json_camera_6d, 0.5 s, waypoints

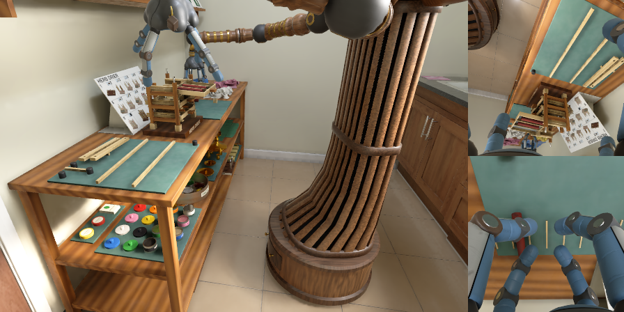R -248 -454 1766, 0 90 44, -82 25 -51, 39, tips 0 -29 178, 29 0 179, 0 29 179, -29 0 179. L -162 -242 753, -7 76 65, -54 52 -66, 180, tips 0 100 179, 146 0 157, 0 -99 179, -146 0 158. Base. Camera 1302, 0 -90 -44
{"right": {"position": [-0.248, -0.454, 1.766], "rotation": [0.570, 0.360, -0.739, -0.822, 0.245, -0.515], "gripper": 0.039, "thumb": [0.000, -0.029, 0.178], "index": [0.029, 0.000, 0.179], "middle": [0.000, 0.029, 0.179], "ring": [-0.029, 0.000, 0.179]}, "left": {"position": [-0.162, -0.242, 0.753], "rotation": [0.839, 0.395, -0.375, -0.540, 0.519, -0.662], "gripper": 0.180, "thumb": [0.000, 0.100, 0.179], "index": [0.146, 0.000, 0.157], "middle": [0.000, -0.099, 0.179], "ring": [-0.146, 0.000, 0.158]}, "base": [0.000, 0.000, 0.000]}

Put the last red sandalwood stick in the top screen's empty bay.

{"right": {"position": [-0.278, -0.435, 1.852], "rotation": [0.572, 0.365, -0.734, -0.820, 0.251, -0.514], "gripper": 0.039, "thumb": [0.000, -0.029, 0.178], "index": [0.028, 0.000, 0.179], "middle": [0.000, 0.029, 0.179], "ring": [-0.029, 0.000, 0.179]}, "left": {"position": [-0.162, -0.242, 0.753], "rotation": [0.839, 0.395, -0.375, -0.541, 0.521, -0.661], "gripper": 0.180, "thumb": [0.000, 0.100, 0.179], "index": [0.146, 0.000, 0.157], "middle": [0.000, -0.100, 0.179], "ring": [-0.146, 0.000, 0.158]}, "base": [0.000, 0.000, 0.000]}
